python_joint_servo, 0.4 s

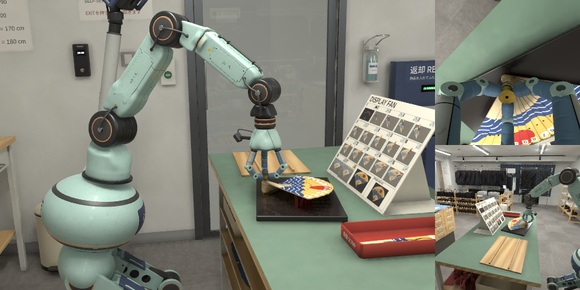R joints 33 21 97 8 53 -57, 408 -269 65, 0 0 -100, 94 35 0, 18, tips 0 -18 132, 15 8 132, -14 9 131. Torso joints 163. Base. Camera 115 -1495 452, 12 97 -22, 99 -13 -3
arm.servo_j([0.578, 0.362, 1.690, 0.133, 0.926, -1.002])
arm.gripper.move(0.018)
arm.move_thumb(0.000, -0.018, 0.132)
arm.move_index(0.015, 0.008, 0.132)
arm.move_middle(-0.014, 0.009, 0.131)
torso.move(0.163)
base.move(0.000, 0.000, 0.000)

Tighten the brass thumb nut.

arm.servo_j([0.580, 0.362, 1.688, 0.137, 0.926, -0.106])
arm.gripper.move(0.003)
arm.move_thumb(0.000, -0.012, 0.129)
arm.move_index(0.008, 0.005, 0.127)
arm.move_middle(-0.009, 0.005, 0.127)
